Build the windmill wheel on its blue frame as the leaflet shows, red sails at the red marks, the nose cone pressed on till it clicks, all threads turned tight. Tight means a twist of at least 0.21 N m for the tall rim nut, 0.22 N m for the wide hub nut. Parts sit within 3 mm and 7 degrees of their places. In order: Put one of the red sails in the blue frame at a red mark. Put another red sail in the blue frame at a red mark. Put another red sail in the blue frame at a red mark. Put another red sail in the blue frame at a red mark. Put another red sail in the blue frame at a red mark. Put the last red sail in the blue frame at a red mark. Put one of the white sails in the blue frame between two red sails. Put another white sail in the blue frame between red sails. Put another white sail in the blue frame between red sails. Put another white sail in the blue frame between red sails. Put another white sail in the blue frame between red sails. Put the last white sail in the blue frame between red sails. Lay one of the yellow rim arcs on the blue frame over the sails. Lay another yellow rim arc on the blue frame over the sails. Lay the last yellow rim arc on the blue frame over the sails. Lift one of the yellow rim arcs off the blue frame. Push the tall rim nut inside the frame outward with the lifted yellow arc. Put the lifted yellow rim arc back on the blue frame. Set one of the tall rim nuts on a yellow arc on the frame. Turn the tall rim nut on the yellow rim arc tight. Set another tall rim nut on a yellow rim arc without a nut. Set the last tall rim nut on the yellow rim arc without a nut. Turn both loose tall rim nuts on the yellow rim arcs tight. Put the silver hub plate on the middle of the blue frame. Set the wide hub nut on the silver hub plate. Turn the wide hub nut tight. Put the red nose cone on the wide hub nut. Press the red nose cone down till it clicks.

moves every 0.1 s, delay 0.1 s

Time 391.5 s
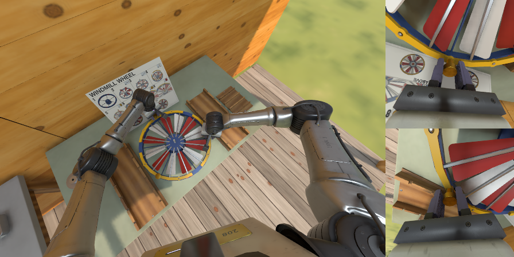C569 R525677306500600500403500526027e602605298 L445676336500600500425500434027e419618260 E485569

R501500501500563501500 L500500499500559500500
R501500501500562501500 L500500499500559500500
R501500500500563500500 L500500499500559500500e493490503
R501500500500563500500 L499500498500559500500
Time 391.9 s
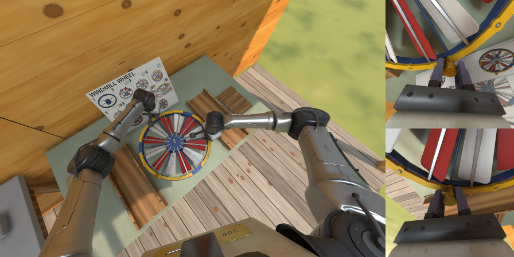C569 R524677306499600500469500595027e603612293 L446676336500600500402500521027e416614261 E485569

R501500500500563500500 L499500499500559500500
R501500500500563500500 L499500499500558500500
R501500500500563500500 L499500499500558500500
R501500500500562500500 L499500499500559500500
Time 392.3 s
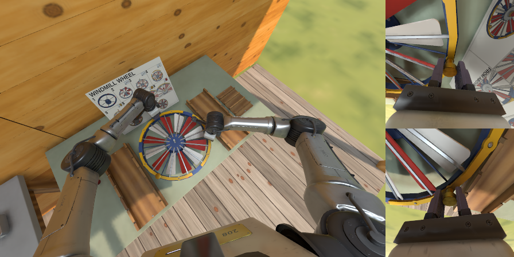C569 R524676306499600500554500584027e604619288 L446676336501600500449500586027e415611263 E485569

R501500500500562500500e499514488 L499500499501559500500e495491503
R501500500500562500500 L499500499501558500500
R501500500500563501500 L498500500501550500500
R501500500500562501500 L499500500501539500500
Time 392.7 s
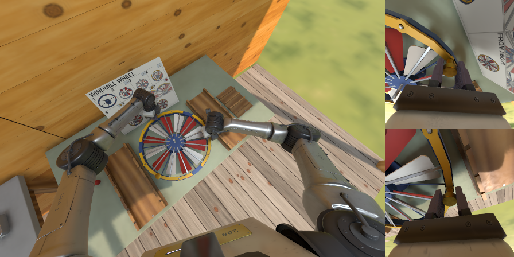C569 R525677306500600501597500523027e603624284 L446676336501600500519500598027e414609264 E485569

R501500500499545500500 L499500500501531500500
R501500500499522500500 L499500500501528500500
L499500500501528500500
L499500501501528500500
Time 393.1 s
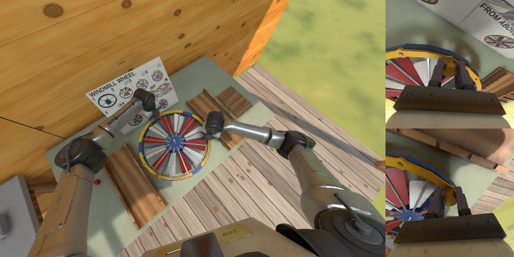C569 R525677306500600500592500461027e602629280 L446676336500600499563500578027e414608264 E485569

L499500501501528500500
L499500501501529500500
L500500500501529500500
L500500499500529500500e498494502
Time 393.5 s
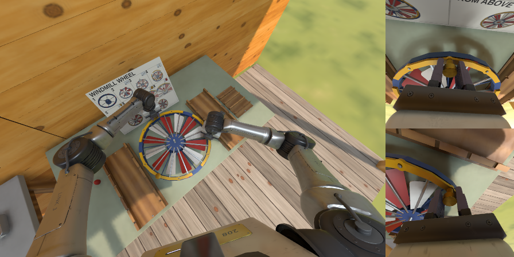C569 R525677306500600500592500460027e602629280 L445676336500600500590500543027e413607264 E485569

L500500500500529500500
L500500500500529500500
L500500499500529500500
L500500500500529500500
